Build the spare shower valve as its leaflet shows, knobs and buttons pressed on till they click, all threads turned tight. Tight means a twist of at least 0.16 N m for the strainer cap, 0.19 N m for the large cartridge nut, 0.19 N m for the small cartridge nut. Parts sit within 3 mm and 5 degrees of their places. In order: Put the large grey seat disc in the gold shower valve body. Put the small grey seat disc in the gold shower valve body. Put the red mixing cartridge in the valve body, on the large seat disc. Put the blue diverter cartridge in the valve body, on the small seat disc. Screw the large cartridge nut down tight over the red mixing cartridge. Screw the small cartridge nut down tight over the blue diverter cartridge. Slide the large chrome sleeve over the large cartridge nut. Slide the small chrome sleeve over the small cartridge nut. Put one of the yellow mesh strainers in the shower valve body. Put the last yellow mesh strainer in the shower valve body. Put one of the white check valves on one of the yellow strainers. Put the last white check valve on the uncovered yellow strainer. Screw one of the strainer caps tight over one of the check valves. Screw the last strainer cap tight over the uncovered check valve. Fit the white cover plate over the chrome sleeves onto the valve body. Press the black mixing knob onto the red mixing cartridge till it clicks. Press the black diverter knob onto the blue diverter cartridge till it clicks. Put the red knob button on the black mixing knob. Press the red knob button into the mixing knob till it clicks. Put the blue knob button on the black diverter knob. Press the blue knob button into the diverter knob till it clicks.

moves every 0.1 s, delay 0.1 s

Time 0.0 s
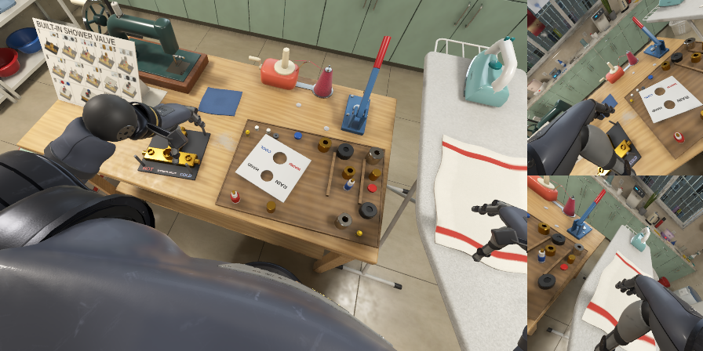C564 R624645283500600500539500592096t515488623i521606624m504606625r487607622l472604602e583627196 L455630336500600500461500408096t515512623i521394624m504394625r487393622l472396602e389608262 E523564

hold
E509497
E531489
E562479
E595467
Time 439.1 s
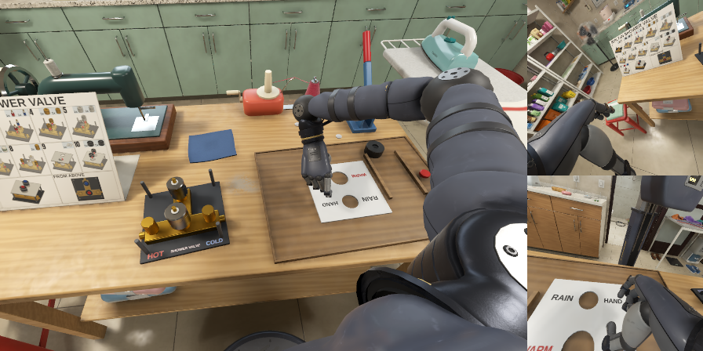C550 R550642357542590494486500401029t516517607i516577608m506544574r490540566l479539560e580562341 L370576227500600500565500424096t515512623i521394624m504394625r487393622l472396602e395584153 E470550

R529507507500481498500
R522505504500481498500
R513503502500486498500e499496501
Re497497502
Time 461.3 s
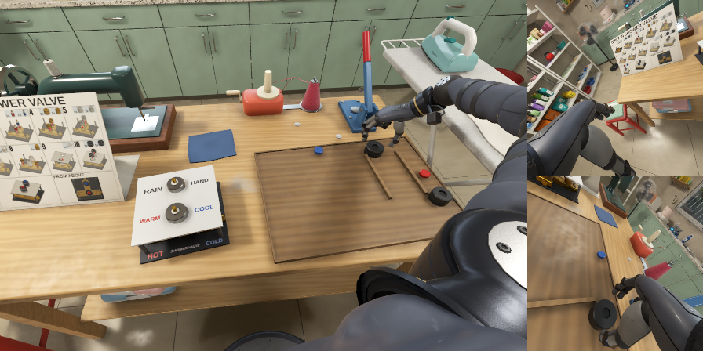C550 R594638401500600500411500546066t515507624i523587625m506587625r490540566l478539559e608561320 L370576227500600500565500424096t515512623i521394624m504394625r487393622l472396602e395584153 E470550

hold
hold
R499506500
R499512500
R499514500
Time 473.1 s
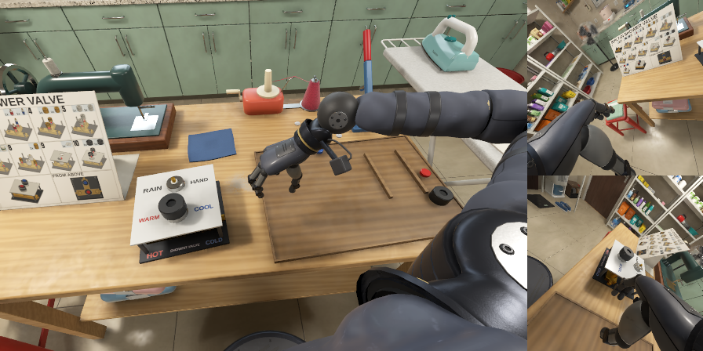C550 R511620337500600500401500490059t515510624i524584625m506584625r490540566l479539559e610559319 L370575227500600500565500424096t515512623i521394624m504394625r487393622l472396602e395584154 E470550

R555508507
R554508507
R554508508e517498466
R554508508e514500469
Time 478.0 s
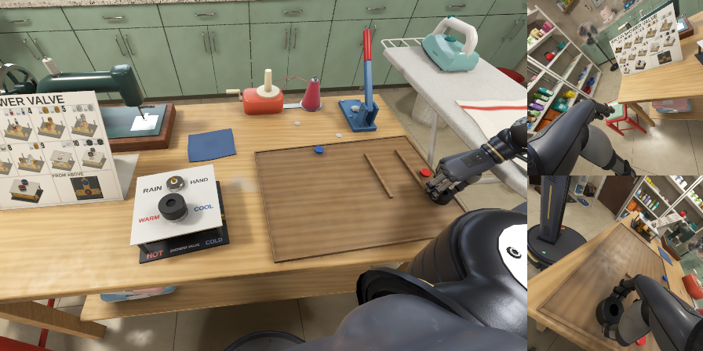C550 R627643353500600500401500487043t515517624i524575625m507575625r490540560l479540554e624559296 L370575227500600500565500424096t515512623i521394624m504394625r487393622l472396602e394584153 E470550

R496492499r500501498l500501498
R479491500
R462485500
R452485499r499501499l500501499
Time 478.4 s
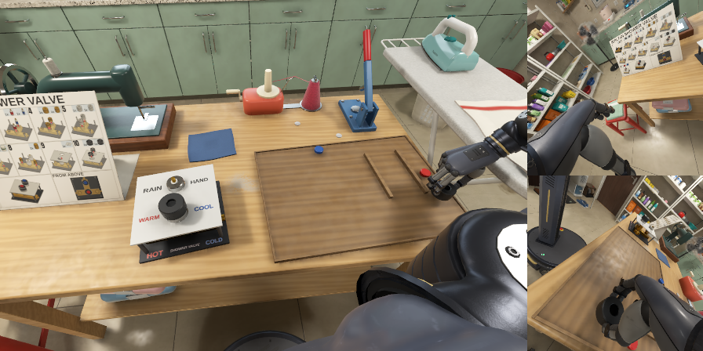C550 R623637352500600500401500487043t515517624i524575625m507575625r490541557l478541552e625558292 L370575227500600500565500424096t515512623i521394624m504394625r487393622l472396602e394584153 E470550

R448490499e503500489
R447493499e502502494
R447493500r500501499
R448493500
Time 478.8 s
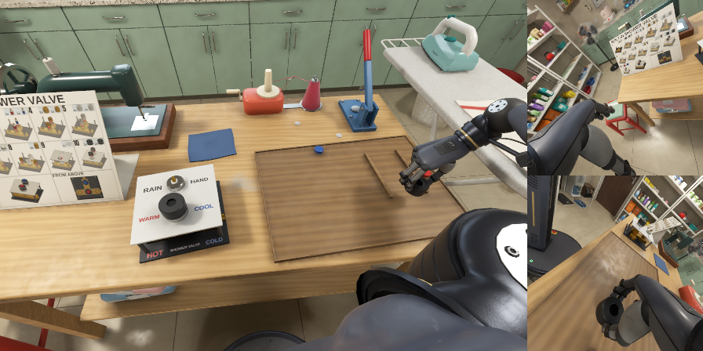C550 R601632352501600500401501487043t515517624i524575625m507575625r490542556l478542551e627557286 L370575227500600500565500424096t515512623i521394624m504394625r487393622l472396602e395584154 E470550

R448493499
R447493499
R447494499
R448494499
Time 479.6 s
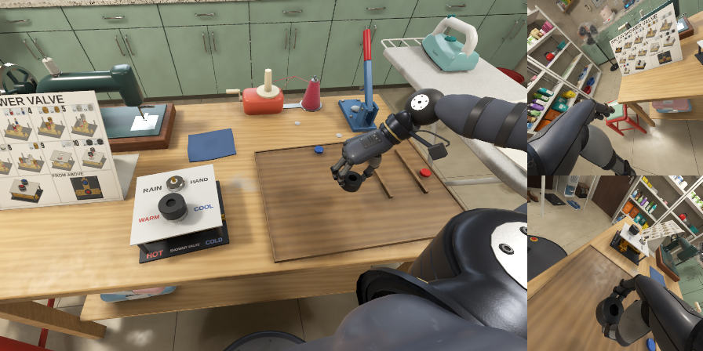C550 R555627352501600500401501487043t515517624i524575625m507575625r490543556l478542551e623557298 L370575227500600500565500424096t515512623i521394624m504394625r487393622l472396602e394584154 E470550

R448493500
R448493499
R448493499
R447493499
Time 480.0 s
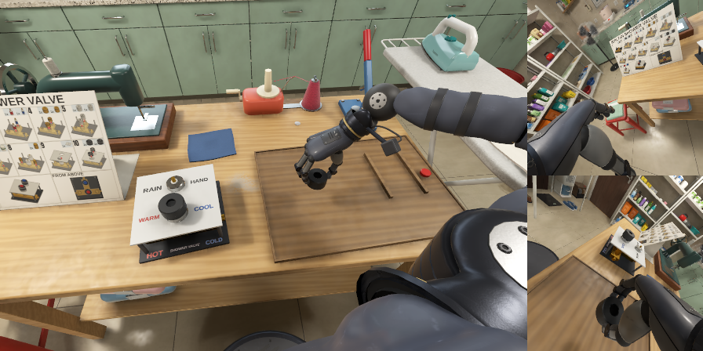C550 R535624352500600500401500487043t515517624i524575625m507575625r490543556l478542551e616558311 L370575227500600500565500424096t515512623i521394624m504394625r487393622l472396602e394584154 E470550

R447493499e471499535
R448493499e467496535
R448493500
R448494499t505541485
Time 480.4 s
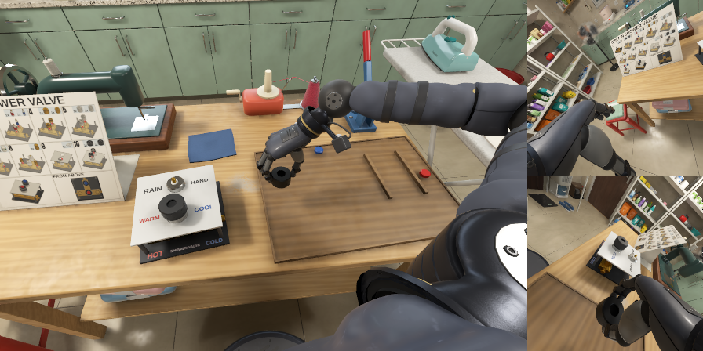C550 R509621351500600500401500487043t515517624i524575625m507575625r490543556l478542551e603559326 L370575227500600500565500424096t515512623i521394624m504394625r487393622l472396602e395584153 E470550

R447493499
R448493500
R448493499e455496524
R448493499e453494520
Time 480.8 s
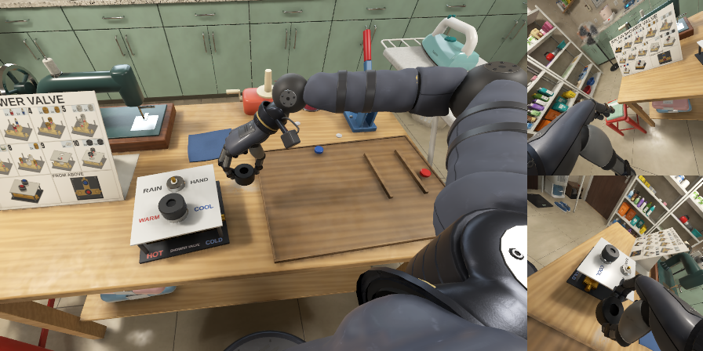C550 R486618351500600500401500487043t516518624i524576625m507575625r490543556l478542551e585558339 L370575227500600500565500424096t515512623i521394624m504394625r487393622l472396602e395584154 E470550

R448493499e452495517
R448494499e450498514
R449496499e450499510
R453499499e456498506
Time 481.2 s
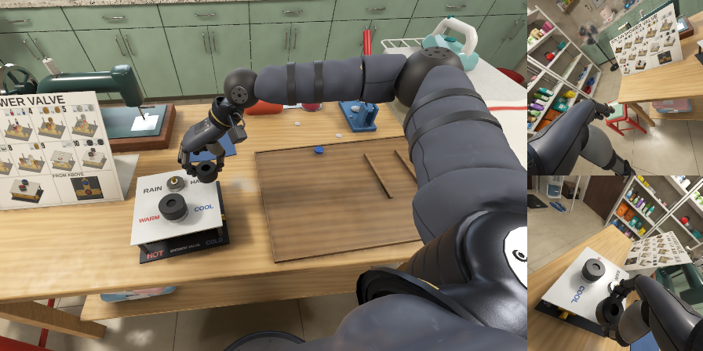C550 R463616351500600500401500487043t516518624i524576625m507575625r490543556l478542551e564556346 L370575227500600500565500424096t515512623i521394624m504394625r487393622l472396602e395584153 E470550

R460500500
R470501500
R480501500
R491501500
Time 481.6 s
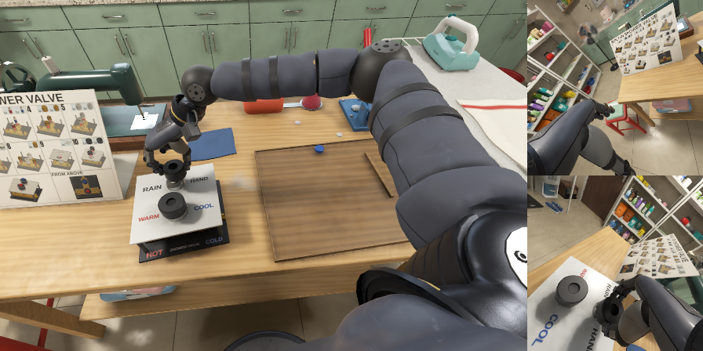C550 R445615350500600500401500487043t516518624i524576625m507575625r490543556l478542551e547555348 L370574227500600500565500424096t515512623i521394624m504394625r487393622l472396602e394583154 E470550

hold
hold
hold
hold
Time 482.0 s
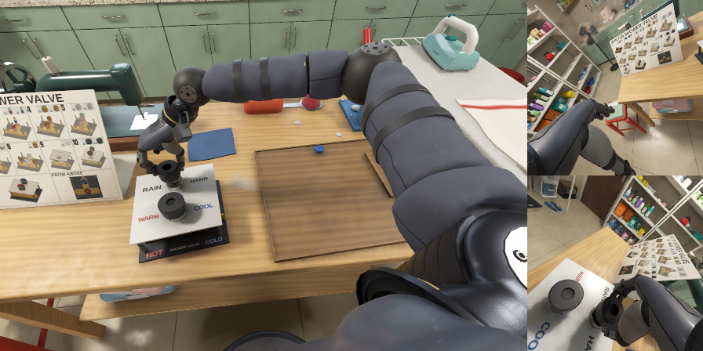C550 R443615350500600500401500487043t516518624i524576625m507575625r490543556l478542551e544556348 L370574227500600500565500424096t515512623i521394624m504394625r487393622l472396602e394583154 E470550

R501504500
R502508501
R502511501
R501511501
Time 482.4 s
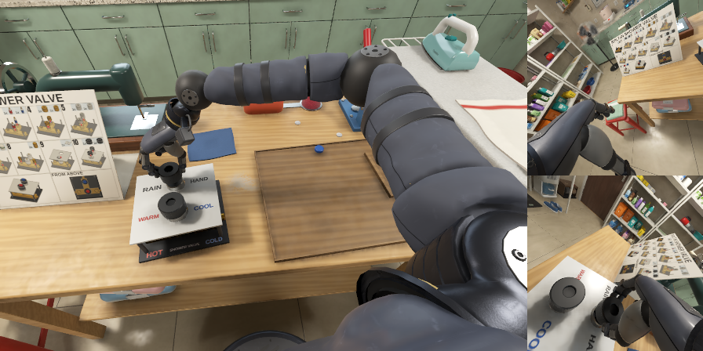C550 R443617351500600500401500487043t516518624i524576625m507575625r490543556l478542551e545557348 L370574227500600500565500424096t515512623i521394624m504394625r487393622l472396602e394583154 E470550

R500509500
R500506500
hold
hold
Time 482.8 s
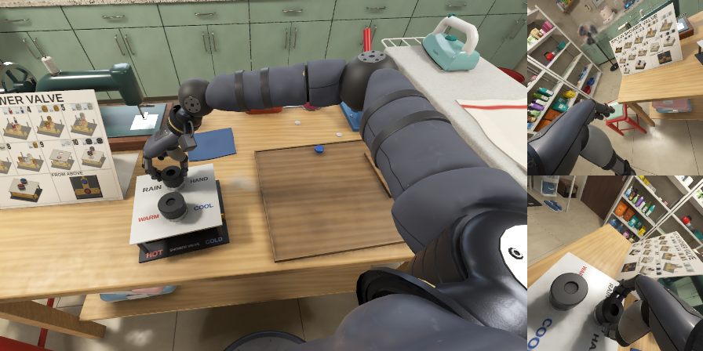C550 R443621351500600500401500487043t516518624i524576625m507575625r490543556l478542551e545559348 L370574227500600500565500424096t515512623i521394624m504394625r487393622l472396602e394583154 E470550

hold
R500501500
R500504500
R500507500
R501509500
R501512500
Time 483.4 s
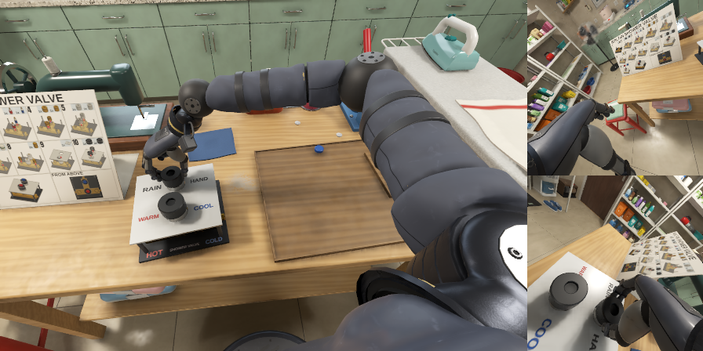C550 R443621351499600500401500487043t516518624i524576625m507575625r490543556l478542551e544559348 L370574227500600500565500424096t515512623i521394624m504394625r487393622l472396602e394583154 E470550

R501513500
R501514500
R501515501
R502515501t503540486
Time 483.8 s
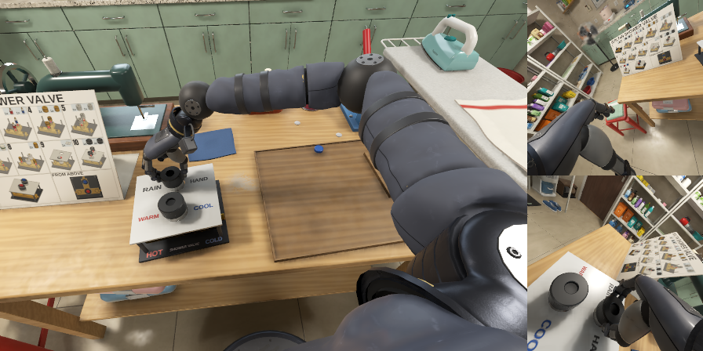C550 R442622351499600501401499487042t516518624i524576625m507575625r490543556l478542551e544560349 L370574227500600500565500424096t515512623i521394624m504394625r487393622l472396602e394583154 E470550

R502515500
R502516500
hold
hold
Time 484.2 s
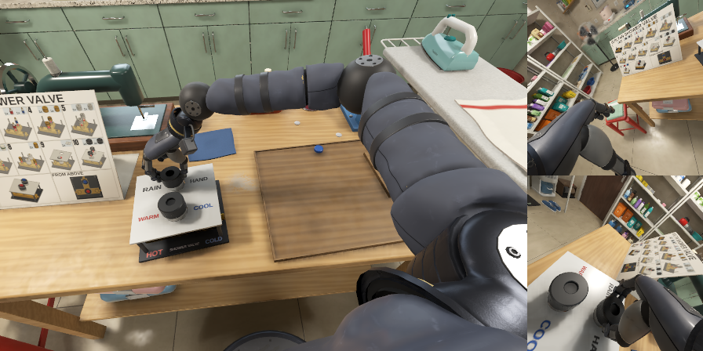C550 R442622351498600501401498487042t515517624i524575625m506574624r490543556l478542551e544560349 L370574227500600500565500424096t515512623i521394624m504394625r487393622l472396602e394583155 E470550

hold
R501505501499500499500t502522496i499489499m500490498
R502507501499500498500t501500500i500499500m500499500
R502509501t500498500i500501500m500501500
Rt500498500i500503500m500503500
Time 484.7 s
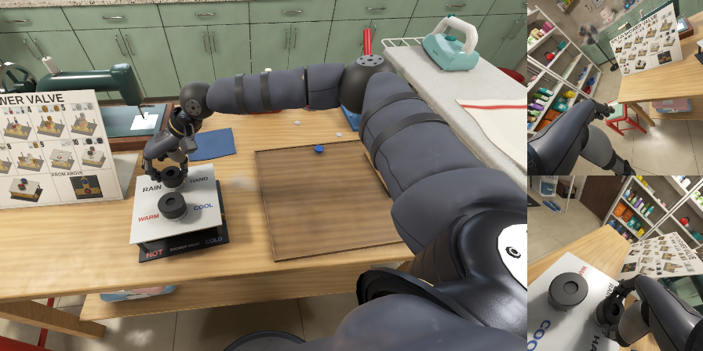C550 R443622351499600500401499487044t515516624i524576625m507575625r490543556l478542551e544560348 L370574227500600500565500424096t515512623i521394624m504394625r487393622l472396602e394583154 E470550

Rt500497500i500504500m500504500
Rt500494500i500506500m500506500r500499502l500499501
R500496500t500496500m500503500r500498506l501498505
R500493500t500499500i499501500r500499505l500499504
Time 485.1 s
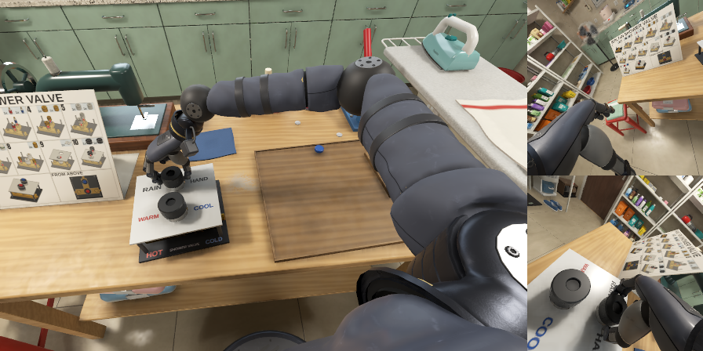C550 R443624351500600500401500487053t515512624i524580625m507579625r490542556l478541551e544561348 L370574227500600500565500424096t515512623i521394624m504394625r487393622l472396602e394583154 E470550

R500494500t500501500l501498504
Rt500502500m500501501r500500502l501499504
Rr500500502l501499504
Rr500500502
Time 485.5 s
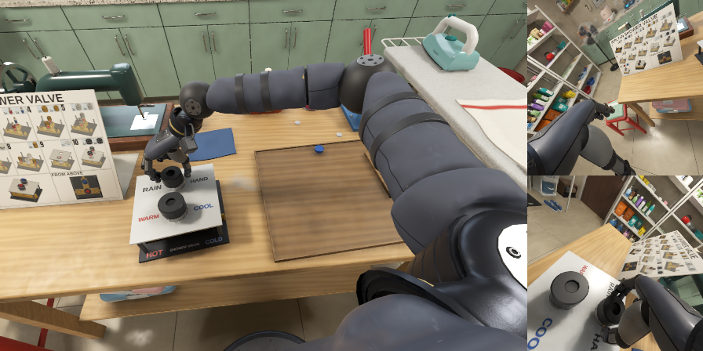C550 R443622351500600500401500487055t515511624i523582625m507581625r490541561l478539556e545560348 L370574227500600500565500424096t515512623i521394624m504394625r487393622l472396602e394583154 E470550

R500498500r500500502
R500489500r500500502
R500480500r500500502
R500485499
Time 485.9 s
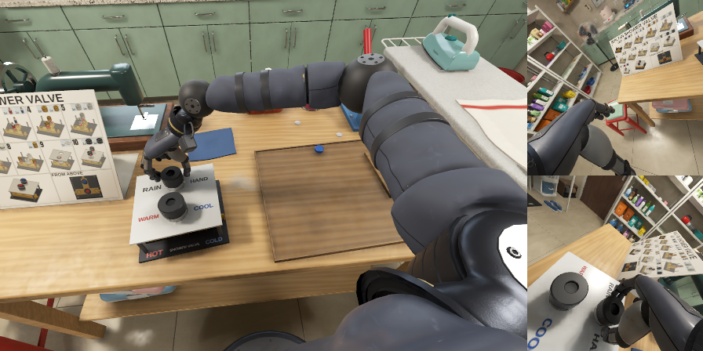C550 R443620351500600500401500487055t515512624i523582625m507582626r490541564l479539559e545559348 L370574227500600500565500424096t515512623i521394624m504394625r487393622l472396602e394583154 E470550

R500495499r500499501
hold
hold
R501496500500503500500t500505500i500495500m500495500
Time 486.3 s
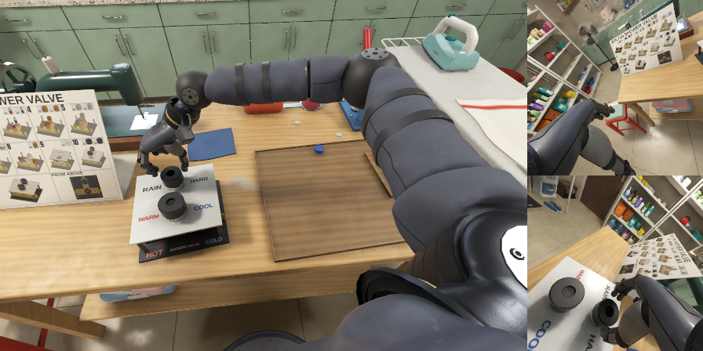C550 R443616351500600500401500487055t515512624i523582625m507582626r490540566l479539559e545558348 L370574227500600500565500424096t515512623i521394624m504394625r487393622l472396602e394583154 E470550

R504492500500507500500
R521491503500509499500t500505500i500495500m500494500e523485499
R540492506500510499500t499500500i501500500m500499500
R550497507500510500500t500510499i500495500m500495499r500500499
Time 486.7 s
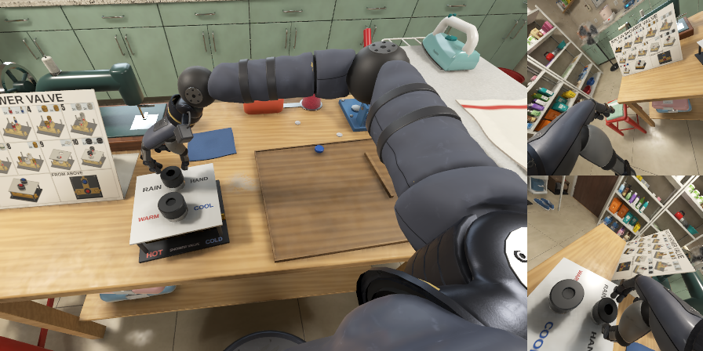C550 R445614351500600500400500494046t515516624i523577625m507577626r490540566l479539559e549554348 L370574227500600500565500424096t515512623i521394624m504394625r487393622l472396602e394583154 E470550

R553503507500509500500t500502500i500498500m500499500r500501500
R553507507500509500500t501510499i499494500m500494499r500500499
R552508507500509500500t500497500i500501500m500501500r500500501e548502485
R551508507499509499500e547501482
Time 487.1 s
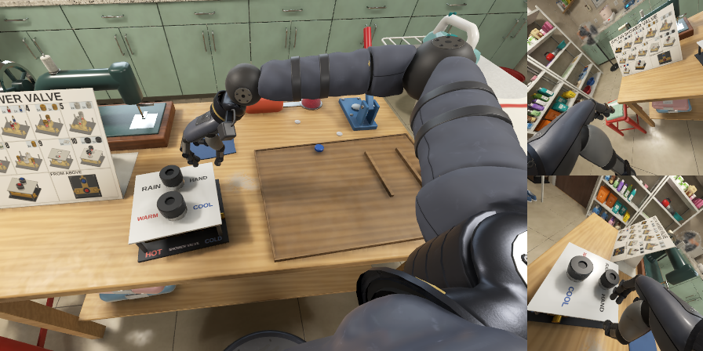C550 R469613354500600501401500511036t515522624i523573625m507573625r490540566l479539559e571553344 L370573227500600500565500424096t515512623i521394624m504394625r487393622l472396602e393582154 E470550

R552508507499509499500e544501479
R552509507500509500500
R552508507500509500500
R552508507500508499500
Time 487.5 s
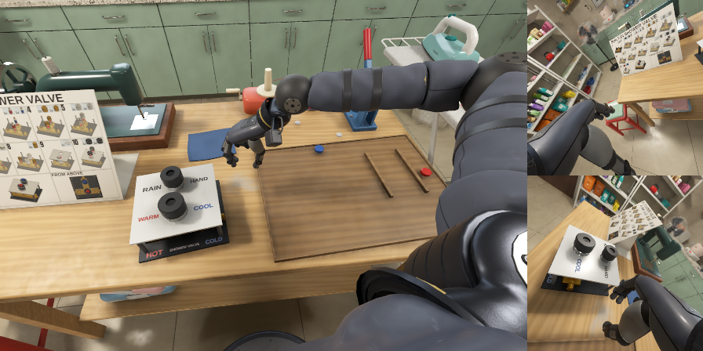C550 R492618357500600500403500524040t515519624i524575625m507574625r490540566l479539559e592555335 L370574227500600500565499424096t515512623i521394624m504394625r487393622l472396602e394583154 E470550

R552508507500509499500
R552508507500509500500
R552508507500509500500
R552508507500509500500
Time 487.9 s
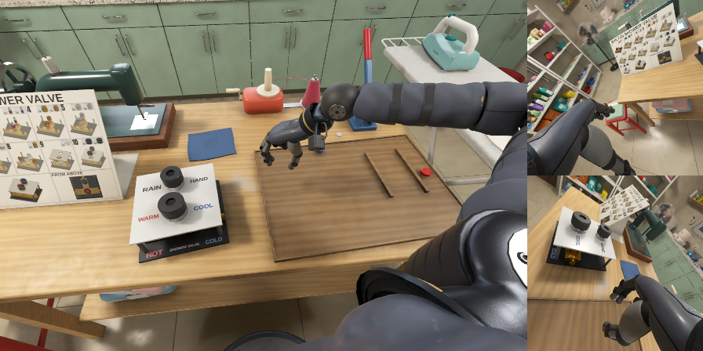C550 R515621361500600500407500537040t515519624i524575625m507574625r490540566l479539559e609557320 L370574227500600500565500424096t515512623i521394624m504394625r487393622l472396602e394583154 E470550

R551508507500509499500
R552508507499509499500
R552508508500509500500
R552508507500509500500e515503467
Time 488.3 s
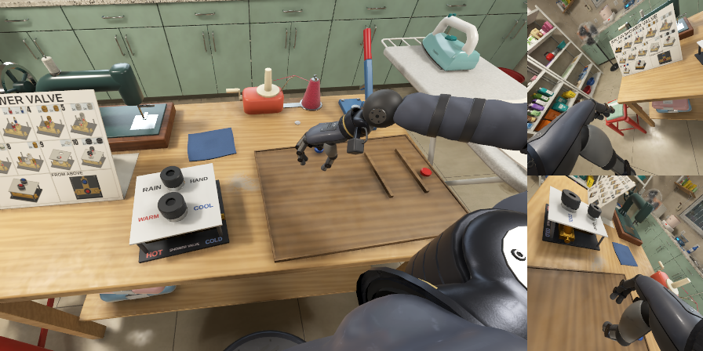C550 R537625364500600500413500550040t515519624i524575625m507574625r490540566l479539559e620558305 L370574227500600500565500424096t515512623i521394624m504394625r487393622l472396602e394583154 E470550

R552508507500509500500e512505469
R552508507500509500500
R552508507500509499500
R552509507500509499500
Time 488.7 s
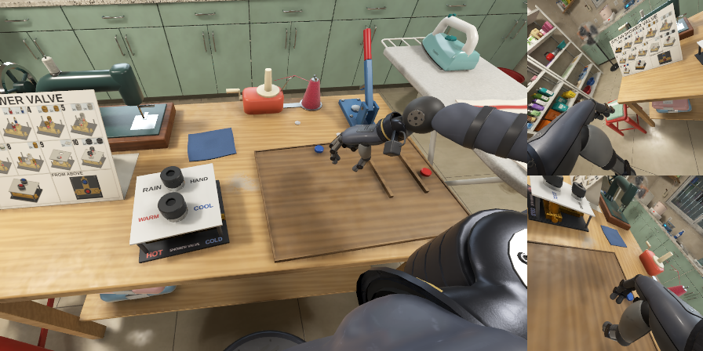C550 R560628367500600500421499561040t515519624i524575625m507574625r490540566l479539559e625560291 L370574227500600500565500424096t515512623i521394624m504394625r487393622l472396602e394583154 E470550

R552508508500509500500
R552508507500509500500e504504483
R552508507500509499500e503506485
R552507507500509499500e502506489
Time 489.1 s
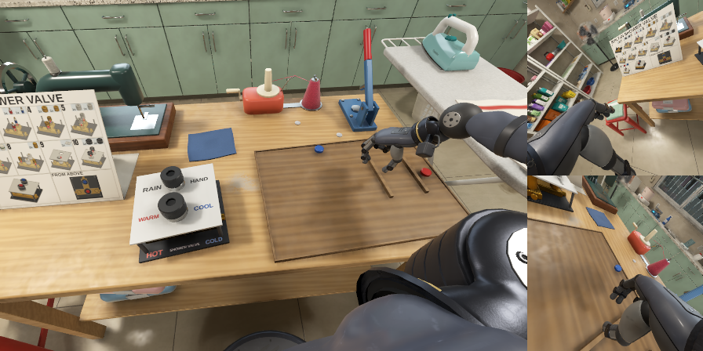C550 R583632370500600500430500571040t515519624i524575625m507574625r490540566l479539559e628560283 L370574227500600500565500424096t515512623i521394624m504394625r487393622l472396602e394583154 E470550

R551508507500509500500e501504493
R552508507500510500500e500507498
R551507508500510500500
R546507507500509499500
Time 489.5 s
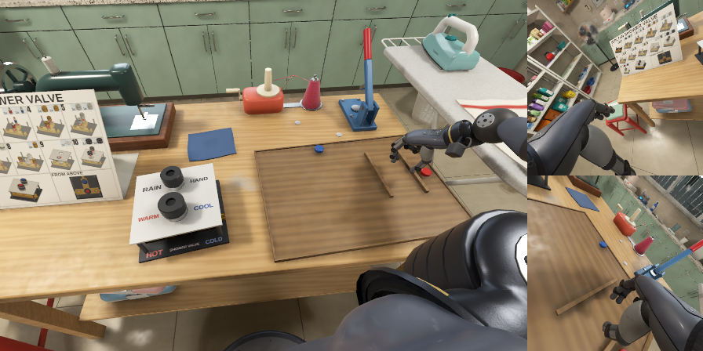C550 R603635372500600500439500579040t515519624i524575625m507574625r490540566l479539559e628563280 L370574227500600500565500424096t515512623i521394624m504394625r487393622l472396602e394583154 E470550

R540507506500508499500
R530505504500507499500
R520502502500506500500
R510501501
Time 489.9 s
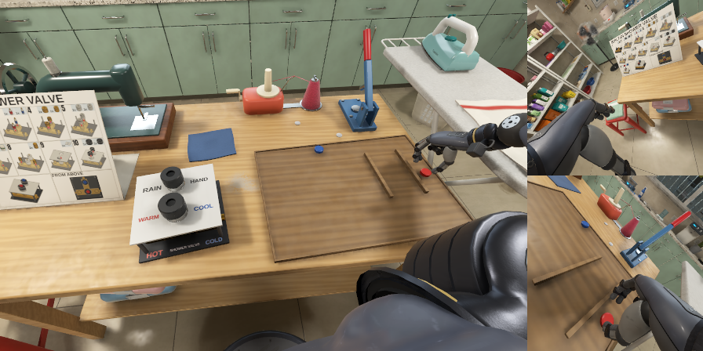C550 R623639375500600500451500587040t515519624i524575625m507574625r490540566l479539559e628565282 L370574227500600500565500424096t515512623i521394624m504394625r487393622l472396602e394583154 E470550

hold
hold
hold
hold
R499506499
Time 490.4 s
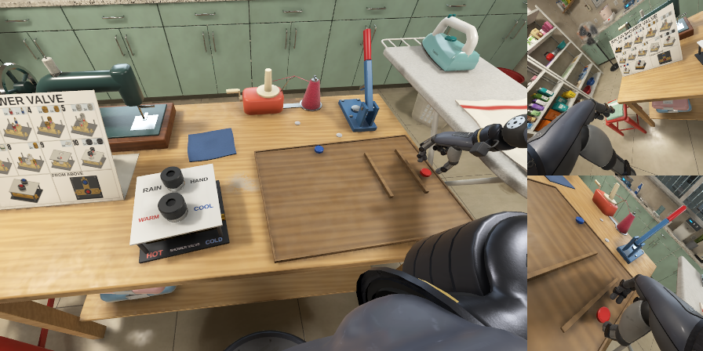C550 R626639376500600500454500589040t515519624i524575625m507574625r490540566l479539559e628566282 L370574227500600500565500424096t515512623i521394624m504394625r487393622l472396602e394583154 E470550

R499512498
R500512499
R500509500
R500507500
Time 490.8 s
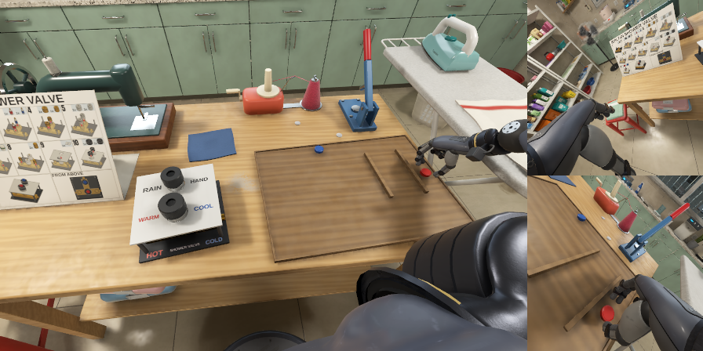C550 R626643375500600500454500589040t515519624i524575625m507574625r490540566l479539559e627566283 L370574227500600500565500424096t515512623i521394624m504394625r487393622l472396602e394583154 E470550

R500506500
R500504500
hold
hold
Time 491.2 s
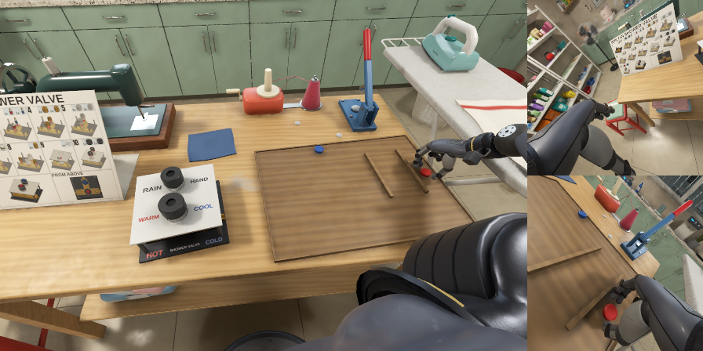C550 R626645375500600500454500589040t515519624i524575625m507574625r490540566l479539559e627567283 L370574227500600500565500424096t515512623i521394624m504394625r487393622l472396602e394583154 E470550

hold
Rt500504500i500495500m500495500
R500501500
Rt500504500i500495500m500495500
Rt500503500i500495500m500495500
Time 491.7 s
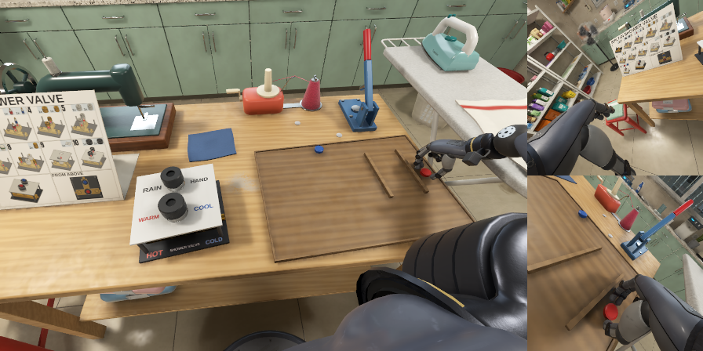C550 R626646375500600500454500589033t515522624i524570625m507570625r490540566l479539559e627567284 L370574227500600500565500424096t515512623i521394624m504394625r487393622l472396602e394583154 E470550

Rt500503500i500495500m500495500
Ri500495500m500495500
Rt500503500i500495500m500495500
Rt500501500i500499500m499500500
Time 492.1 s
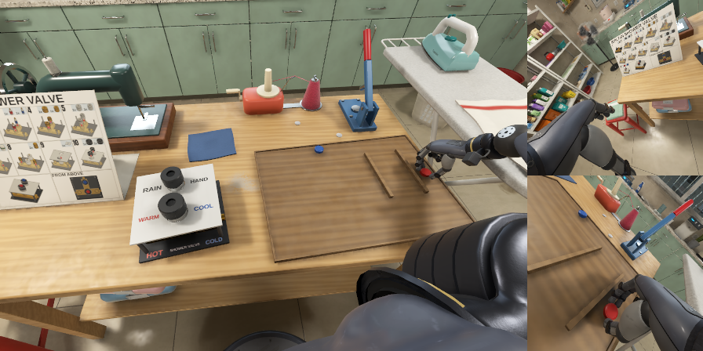C550 R626646375500600500454500589026t515524624i524565626m507565625r490540566l479539559e627567284 L370574227500600500565500424096t515512623i521394624m504394625r487393622l472396602e394583154 E470550

Rt500507499i499498499m500498499r500500499
Rt501514497i499495498m500495498r500500497l500500498
Rt501517496i499492498m500493497l501500497
Ri499492498r500500497
R499498500t501516496i499490498m499491497r500500497l501501497
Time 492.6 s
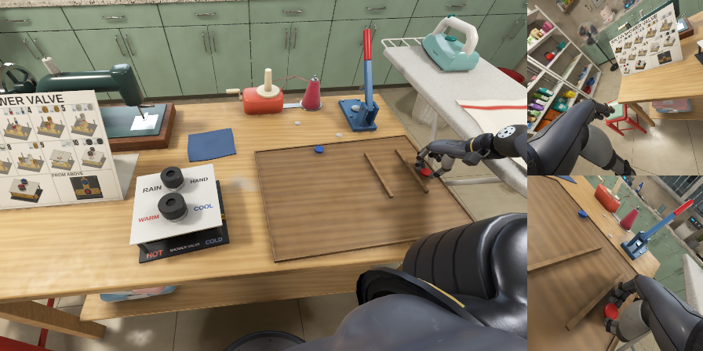C550 R626646375500600500454500589023t515526624i524565625m507564625r490540564l479539557e627567284 L370574227500600500565500424096t515512623i521394624m504394625r487393622l472396602e394583154 E470550

R499489500r500500497
R499481499i499491497r500500497l500500498
R499484499501495500500t502517495r500500497l500500498
R496492499501489500500
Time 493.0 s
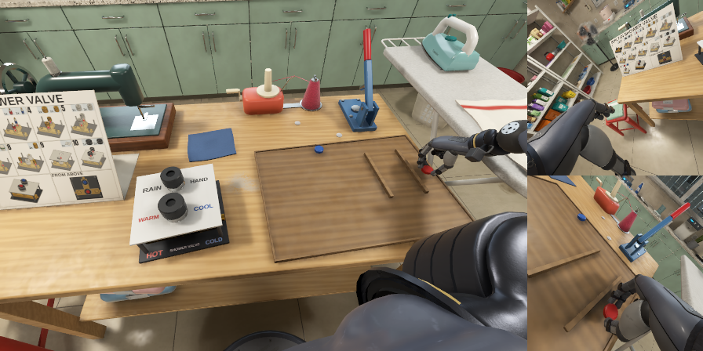C550 R625643375500600500454500589023t515526624i524563626m506563625r490540561l479540555e627566282 L370574227500600500565500424096t515512623i521394624m504394625r487393622l472396602e394583154 E470550

R481490496500488500500
R464485491499490500500r500501498l500501499
R453485487500491500500
R449488486500491500500
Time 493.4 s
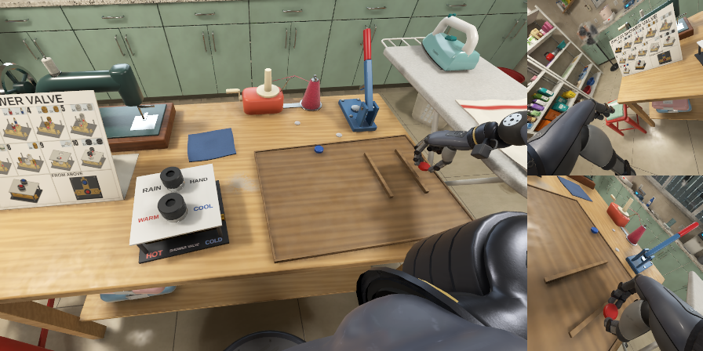C550 R617636373500600500440500580022t515526624i524564625m506563625r490540558l479540553e628565280 L370574227500600500565500424096t515512623i521394624m504394625r487393622l472396602e394583153 E470550

R449491487500491500500r499501499l500501499e501498495
R450493488500490501500
R450492488500491501500
R449492487499491500500r500502499
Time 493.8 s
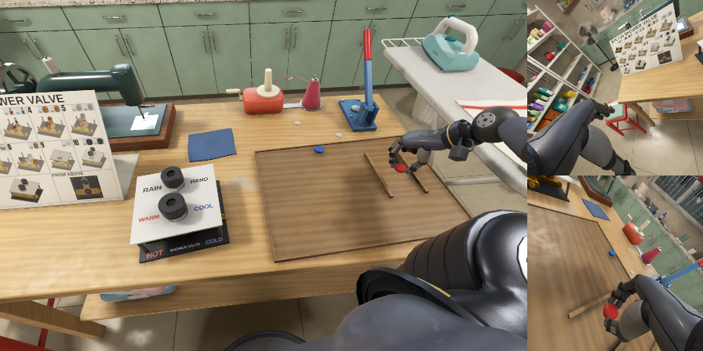C550 R595632367500600501430500571022t515526624i524564625m506563625r490541557l478541551e629563277 L370574227500600500565500424096t515512623i521394624m504394625r487393622l472396602e394583154 E470550

R449492486499490500500
R449492487500491501500
R449493487500491501500e498500512
R450492487500491500500
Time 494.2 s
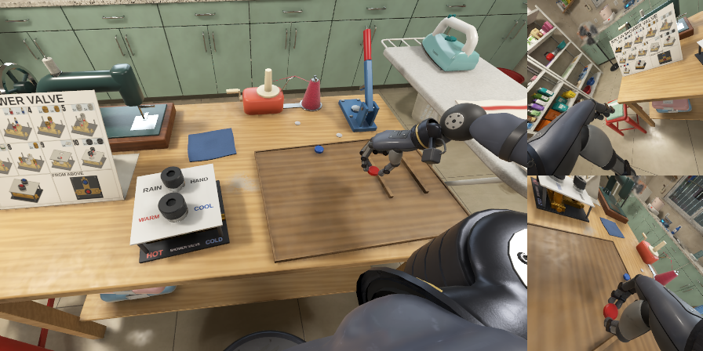C550 R573628362500600500420500561022t515526624i524564625m506563625r490543556l478541551e628560281 L370575227500600500565500424096t515512623i521394624m504394625r487393622l472396602e394583154 E470550

R450492487500491500500
R449492487500491500500
R449492487500491501500
R450492486499490501500
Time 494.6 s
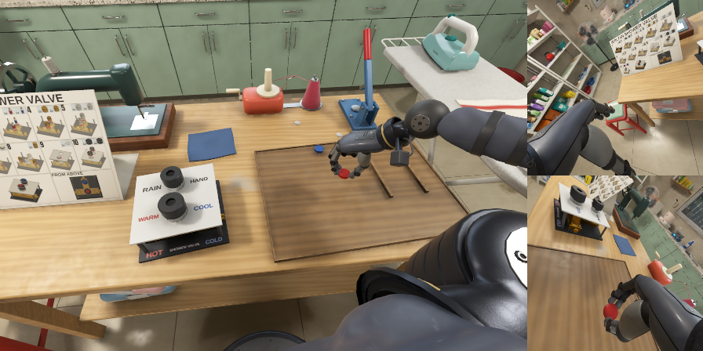C550 R551625356501600501413500549022t515526624i524564625m506563625r490543556l478541551e626559290 L370574227500600500565500424096t515512623i521394624m504394625r487393622l472396602e394583154 E470550

R450492487500490500500
R449492487500491500500
R449492487500491500500
R449492487500492500500
